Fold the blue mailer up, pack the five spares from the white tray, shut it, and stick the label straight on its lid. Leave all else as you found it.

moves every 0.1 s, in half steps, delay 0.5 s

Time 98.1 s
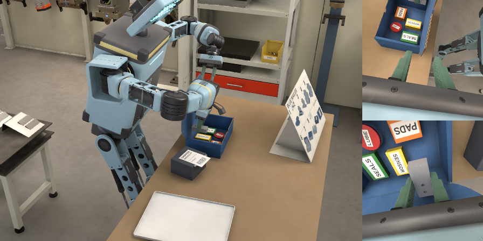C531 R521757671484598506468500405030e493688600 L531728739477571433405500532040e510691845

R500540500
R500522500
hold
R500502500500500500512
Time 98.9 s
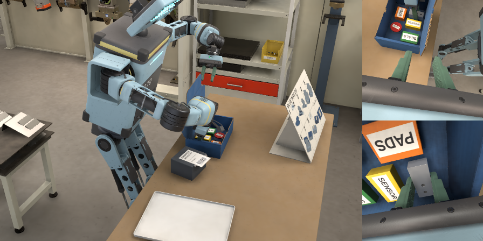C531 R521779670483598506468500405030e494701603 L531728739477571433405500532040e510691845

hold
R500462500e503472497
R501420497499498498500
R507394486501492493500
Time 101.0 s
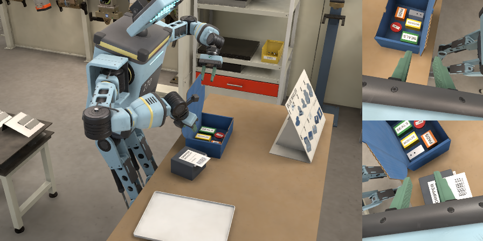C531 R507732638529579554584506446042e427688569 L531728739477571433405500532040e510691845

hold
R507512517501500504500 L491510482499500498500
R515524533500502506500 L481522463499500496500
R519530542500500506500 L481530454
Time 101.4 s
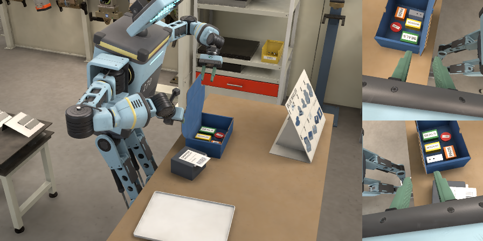C531 R496727642526570566595494468042e412687571 L531728739478571433405500532040e510691845

R516528541501500502460 L487528456500500500460
R509520529500500500460 L490520470
R505508513500500500460 L495508487
L499502496
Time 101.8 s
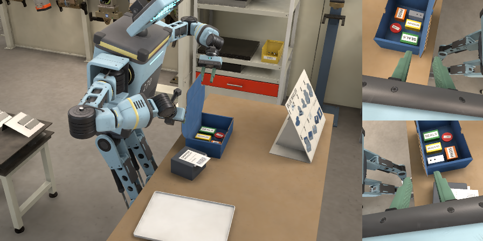C531 R497729645525570567595496468042e414688571 L529730736478571433405501532040e511692844

R503500501501502502500 L502500499501500502500
hold
R504502499501494502500 L504502499501506502500
R516502498501464502500e554498500 L514502492501534502500
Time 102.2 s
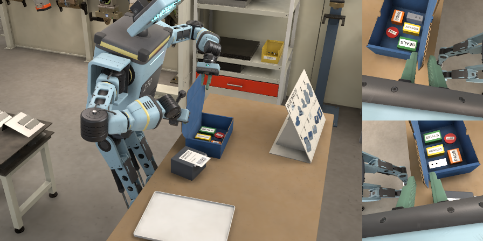C531 R500734651523571567595498468019e424690570 L527735729478571433405501532014e517696840

R529502497501432502500e606502507 L526502485501568502500
R542502502501406502500e651508521 L532502472502594499500
R545502510501394502500e674512542 L531502464501604497500
R540502518502396499500e674510562 L520502459499602498500
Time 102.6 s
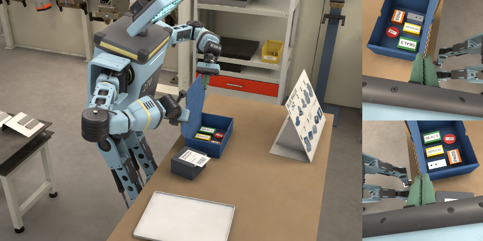C531 R501734652523571567595499468002e425690570 L527735728477571433405501533002e518697839

R531502524501406497500e648508574 L510504461499592498500
R520500524501426497500e611504567 L504502466499574496500
R514500518499448498500 L499502477499548498528
R506502510500472500500 L499502496500500500500
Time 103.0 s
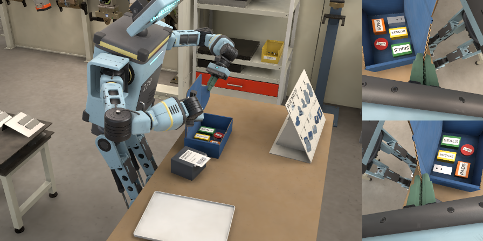C531 R507734651484571569598500522002e444691571 L532734725445571455436499577002e531702825

L503500518499454498500
L516490545497420499500e452488633
L527480560497404499500e428480658
R499502503500498500500 L514484566498402501500e403496655
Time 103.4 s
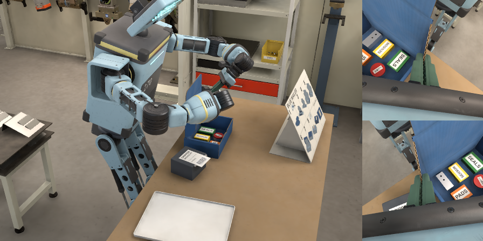C531 R514734655447571547566500575002e476692585 L535734718429571496494499600002e547704794

L489498563498406501500e383510642
L465512536500416500500e388494614
L445522496500430500500
L455518462498454501500
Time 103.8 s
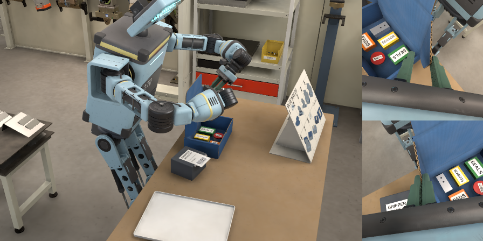C531 R515734656444571543560500580002e481692588 L537733723436571470458500591030e543704805

L478510446499482503512
L497504443
L500502446500500500512
L493500445
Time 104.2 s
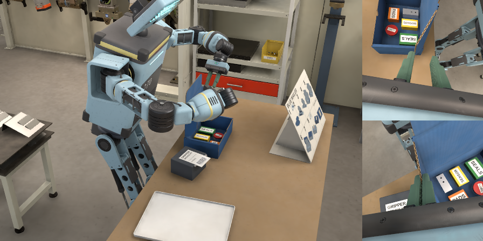C531 R514734656443571542560500580002e481692589 L533734733469571438411500545030e521703835

L488498442
L484498450
L481500463498502501483
L476500477
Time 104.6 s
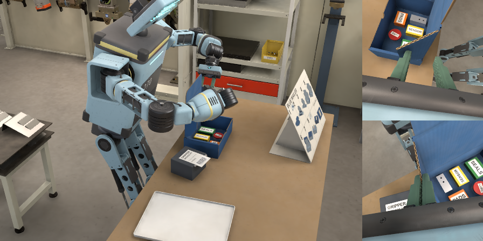C531 R515734656443570542560500580002e481692589 L529736723477571433405500532048e521705834

L475500491500500500460
L483500496500500500490
L492502497500500500490
L497502499500500500475
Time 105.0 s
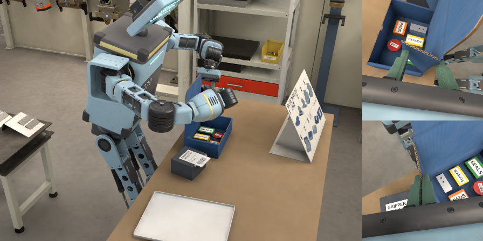C531 R514734656443570542560500580002e481692589 L526736712478571433405500532050e529710825

hold
hold
hold
hold
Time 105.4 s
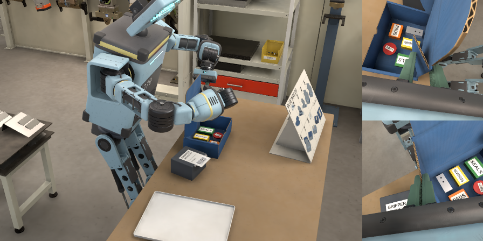C531 R514734656443571542559500581002e481692589 L522736710478571433405500532027e530712822

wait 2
R490500487499528498528
R484498470499556498500
R485490446499580498500
R486480432500596500500
R469486439500598500500e322482438
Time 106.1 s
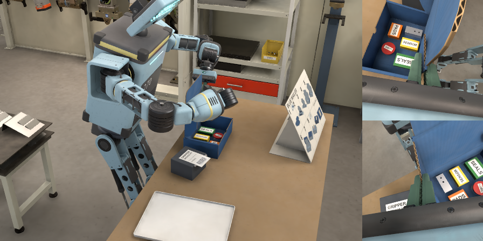C531 R514734656443570542560500580002e481692589 L522736710477571433405500532006e530712822

R452498457498594501470e315482458
R462506496494580500500
R486508536488566503500
R514506555488546503500
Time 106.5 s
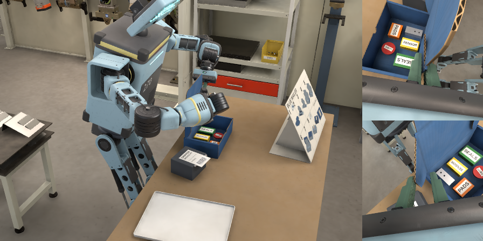C531 R512733650462571559584500554030e465692578 L522736710477571433405500532006e530712822

R539502549494522502500
R553500541
R554500543
R549506536e567498512 L511502496502500510500
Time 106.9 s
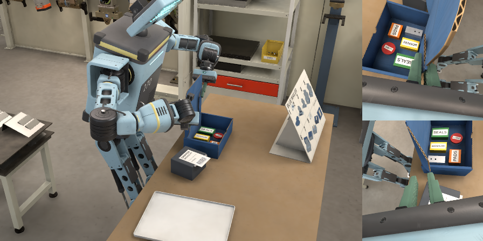C531 R504732642508572569599500488012e430689569 L522736710478571433405500532006e530712822

R550518512e547500509 L529506491510502530500
R554534489 L547514483516502552500
R556550479 L560524478522500565500
R555560482 L560534478522500571500
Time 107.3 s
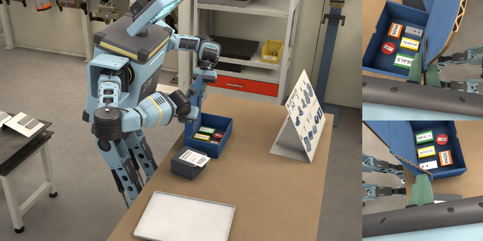C531 R511733652521576562595500468000e438689570 L522736710477571433405500532006e530712822

R546564486 L555542480522500571500e531528421
R534562488 L545546484522500565500
R521550494 L534546488519500553500
R511520489 L520536492514500540500
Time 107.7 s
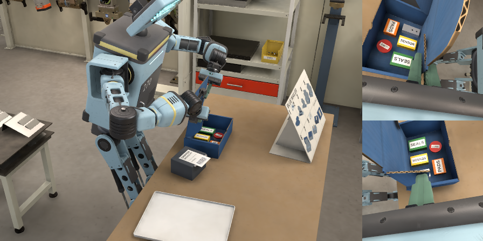C531 R522736655521576562595500468000e450690572 L527737708462569438408478532006e534713816

R502476473 L507520497
R503434464
R511404470e489458494 L497506499500500500500
R519394482e504454499
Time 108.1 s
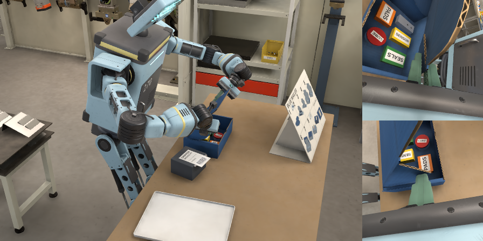C531 R532749652520575562595501468000e456696575 L539744704430550449432430524006e540719799

R522394491496500501500e514456503
R523418508494500502500e530464511
R526444537493500503500
R531474572491500504500
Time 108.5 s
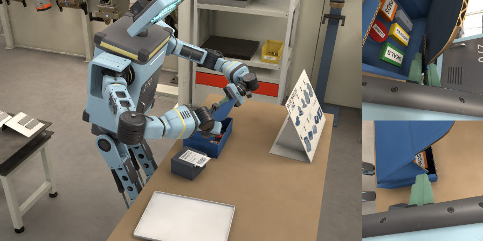C531 R534746647521575562595500468000e455695574 L543748703422541452445418519006e541722792

R537492602487500505500 L498504501
R541498617484500504500
R542498621484500504500e600462578
R541500617486500503500e596464589
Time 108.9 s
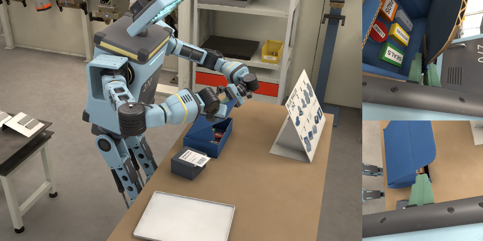C531 R538725645521577560595500468000e458686575 L543748703422540452446418519006e541722792

R539502612488500503500e585472593
R532516595491500504500
R522536565
R524558527
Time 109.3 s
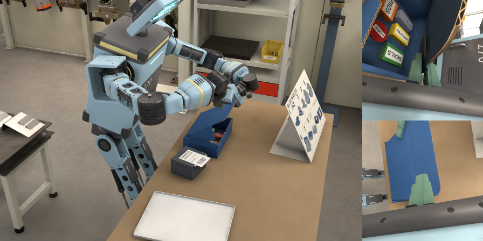C531 R545721664518583553595500468000e476680585 L543748703422540452446418519006e541722792

R542570496
R550574484501500502500
R538568487504500509500
R518560491506502515500 L494496502497502499500
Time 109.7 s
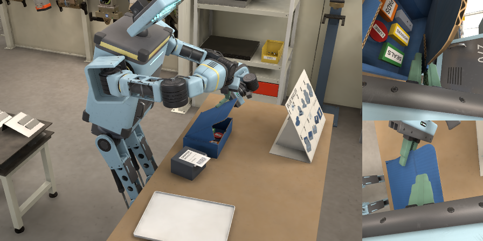C531 R553723688515588545595501468000e495674604 L543748703422540452446418519006e541723792

R493558499505502517500
R472554505506500519500
R463544509506500521500
R466530507506500519500
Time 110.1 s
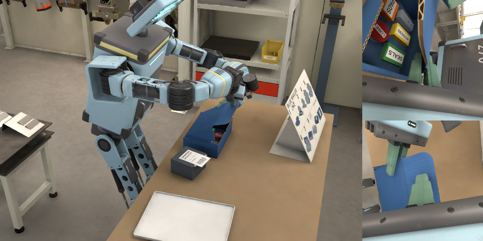C531 R561736690513588545595502469000e500683610 L543749703423541452446418517007e541723792

R480516504
hold
hold
hold
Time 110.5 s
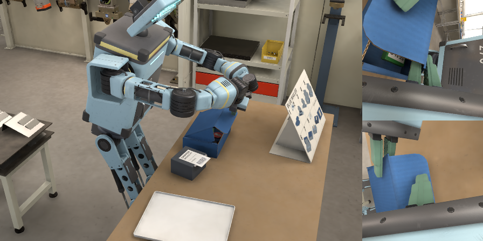C531 R561747691502587549594516468000e501692612 L542749703423541452445418517007e541723793

R488510507500502504500
R481516512501506508500
R479514513503504507500
R482508509502502506500
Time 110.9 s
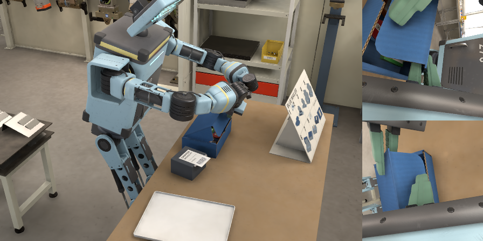C531 R557750692495585552592524469000e501694612 L542749703422541453446418518007e541723792

hold
hold
R494504502
hold
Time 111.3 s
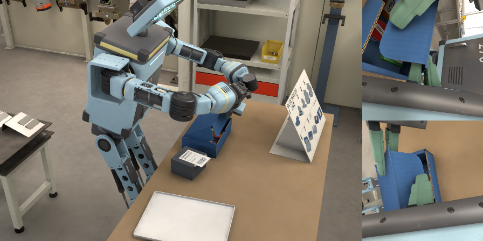C531 R555751692494585552591527467000e501695612 L542749703422541452446418518006e541723792

hold
R501518502 L507512497503498512500
R504530500501500502500 L513522495508498525500
R506536500 L514532492510498530500
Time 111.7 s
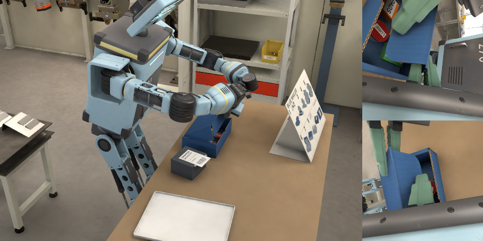C531 R554752693493585553590529466000e501696612 L542748703422541452446418518006e541722792

R507530497 L512532493509498527500
R504516500 L505524496507498517500
L502514499
hold
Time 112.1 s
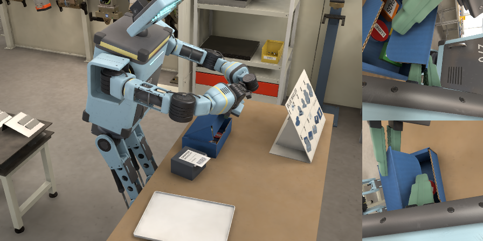C531 R554753693493585553590528466000e501696612 L542749703421539453448416517006e541723791

hold
R511478485500500500500
R520458470496500500500e502466495
R510434459481498497500
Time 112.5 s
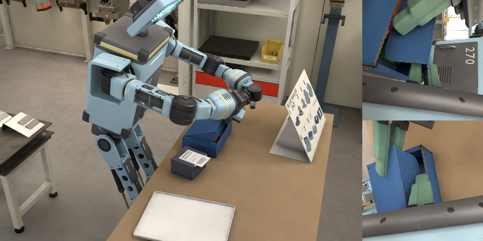C531 R556760693493585553589529466000e501700614 L545753702415526455465407512006e541726783

R485424458465496495500
R465430462460494492500
R449450469461494494500
R437476478464496495500 L500508500502500499500
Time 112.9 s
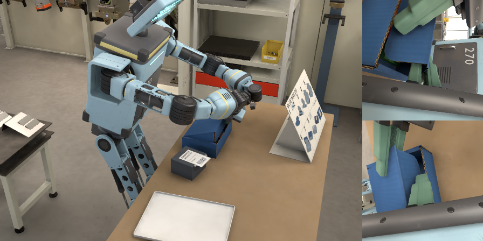C531 R557758692493585553589529466000e501699614 L545754702415526455465407512006e541726783

R434504486465496495500
R448532493465496495500
R473546498471496497500 L498508501502500499520
R493540499484498498500 L500508504
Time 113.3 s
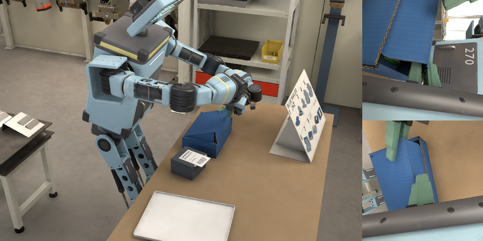C531 R555744683496594534591518463000e501683612 L545754702415526454465407512006e541726783

R501524497 L503506507
R503512497 L508502520
R503512497499500503500 L513502538
R501512497499500503500 L523504558e498488533
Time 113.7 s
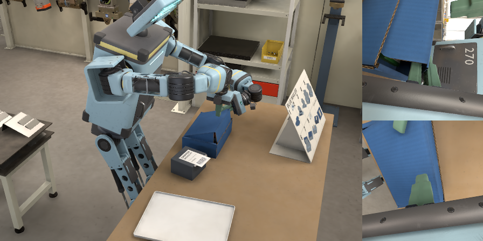C531 R542744680499600507593503463000e500673612 L545754702415526455465407512006e541726783

R501512497 L528502570
R503516497 L531496576
R505524496 L527492571
R507536497 L520484550
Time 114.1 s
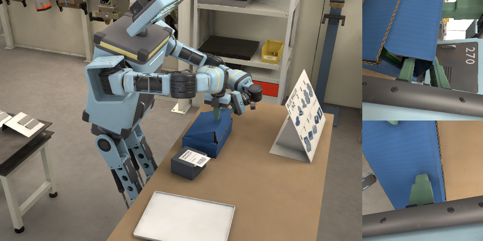C531 R541749680501600501593499463000e502674615 L546754704415527455465407511027e541726784

R509546496e507520508 L510484526
R506546498 L502492510
R503540497
R502530499 L500498500
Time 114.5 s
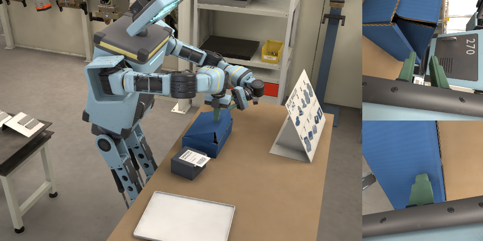C531 R541750679500600500593500463000e502674615 L551754718415527455465407511026e540724791

R500522500
R500512500
hold
hold
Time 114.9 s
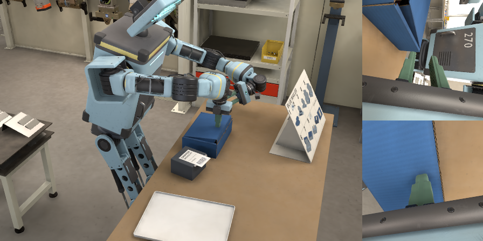C531 R543758679500600500593500463000e503678617 L554752725415527455465407511026e540723795

hold
R497476486 L492500497505510474500
R494450468503502501536 L486498493511522446521e510456520
R490444433516508509500 L484494493516530422500
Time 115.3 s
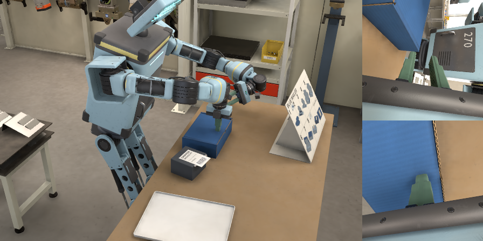C531 R543763679500600500593500464000e504681617 L554751725415527455465407511026e540723795

R483464399532514520500 L484498493520536410500
R478488375544520528500 L486502493521536407500
R479496366549524532500 L489498494518538406500
R477504367553526535500 L488498496518538406500
R477504369553526535500 L488496496519534413500
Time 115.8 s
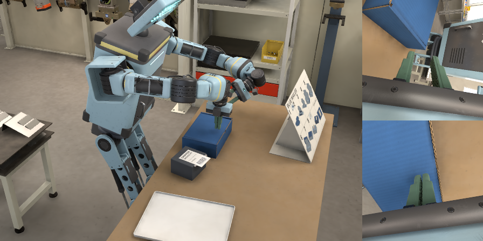C531 R542756674499600502593502462010e502678614 L552751725421551465443419512038e541718797

R478504371550526534500 L492496497511522446500
R479504379547524531500e472542485 L499498496503508481500
R481506393538518524500e490534497
R486504411526512517500
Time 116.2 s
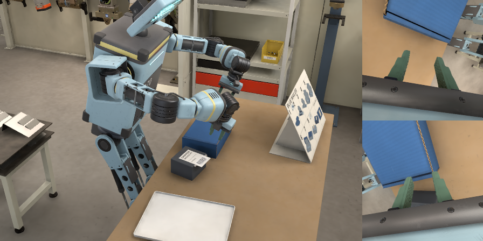C531 R538753648482592536582534454036e484685591 L549751724468594492408471526047e544707801

R490500448515506509500
R495502483
hold
hold
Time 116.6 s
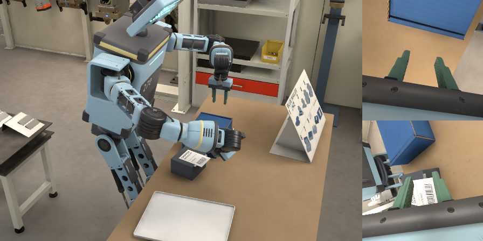C531 R533753620473566570562567460036e473696583 L547751723501600500407501537047e545703800

hold
hold
R490518513
R480532525500498500500
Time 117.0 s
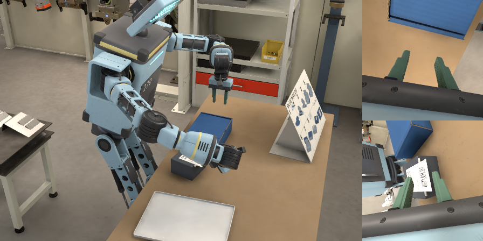C531 R531753611473557577557574465036e473700584 L547751723500600500407500537047e545703799

R473534524
R476526516
R482518509
R490510506500498500464
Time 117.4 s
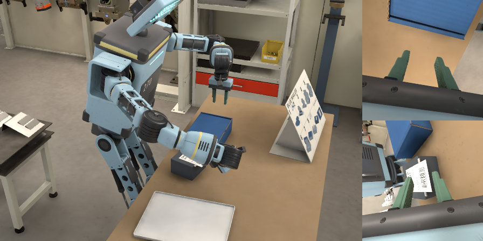C531 R531754611472558577557574464036e473700584 L548751723500600500407500537047e545703799

R495496504
R493486505
R491484506
R488492507
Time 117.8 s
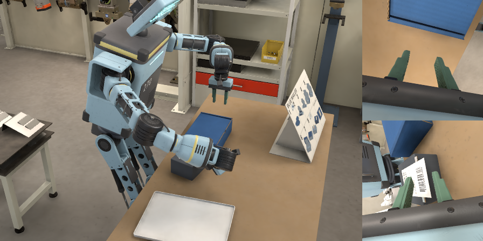C531 R526761616472558577557574465036e469702582 L547751723500600500407500537047e545703799

hold
hold
hold
hold
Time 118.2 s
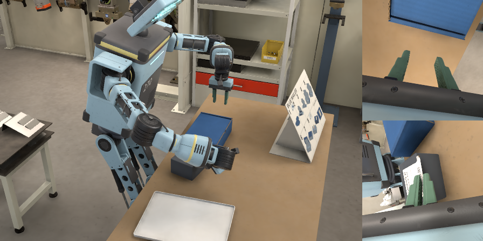C531 R526759616472558577557574465003e468702581 L548751723500600500407500537047e545703799

R490498506
R485486510 L500498500
R479470513
R479452513
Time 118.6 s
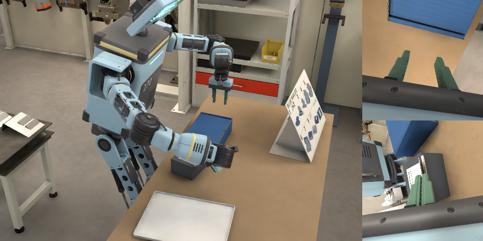C531 R525757617472557577557575465001e467701580 L548751723500600500407500537047e545703799

R483438511500500500500e474466484
R483432511
R485426510
R487426516
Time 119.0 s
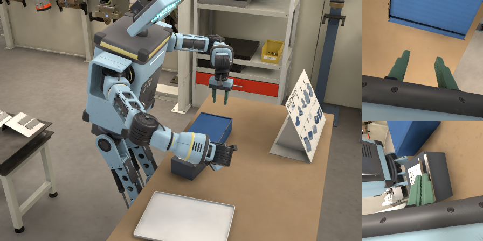C531 R523756618471558576557575465000e465700579 L548751723500600500407500537047e545703799

R501450545500496500500
R518482577500494500500
R529498598500492500500e552498522
R530502602502492499500e559498528
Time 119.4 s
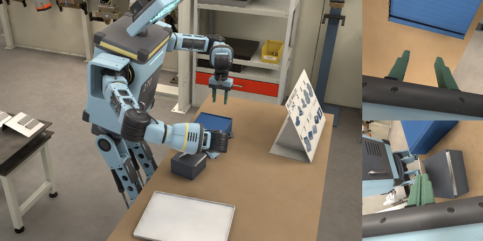C531 R519742621471558576557574465000e459694576 L548751723500600500407500537047e545703799

R530502600502492499500e560502532
R526504602501492502500e562506537 Le501492502
R527504599500494500500e562506542
R530504600500494500500e563504548
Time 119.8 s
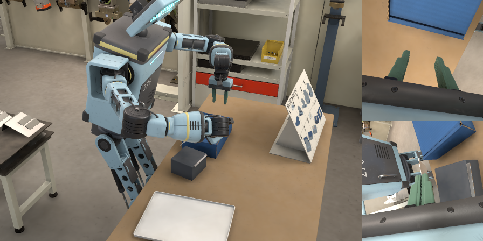C531 R520734632469558575558574466000e460691576 L547751723500600500407500537047e545703799

R528508601500492500500e565508554
R527510599502492499500e562510557
R525508589502494499500
R520506572500496500500
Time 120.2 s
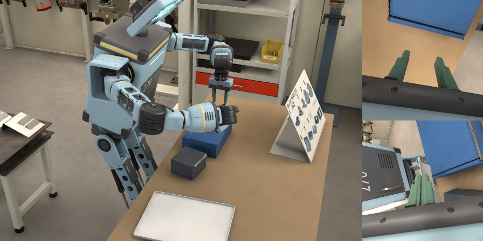C531 R526734654464558573560575470000e473691583 L548751723500600500407500537047e545703799

R510504541
R503502514
R500500500
hold
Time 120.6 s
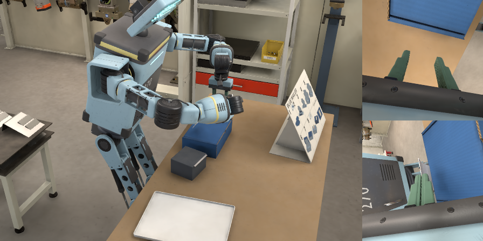C531 R532736676460558571562575474000e488692594 L548751723500600500407500537047e546703799

R500504500
R498518501500498500500
R494532502
R494532502500498500500
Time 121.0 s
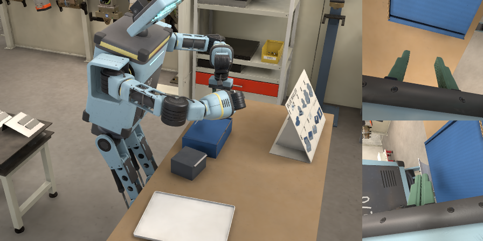C531 R534736683459558570562574475000e494693601 L548751723500600500407500537047e546702799

R500526500
R509526496
R519532493
R522538491
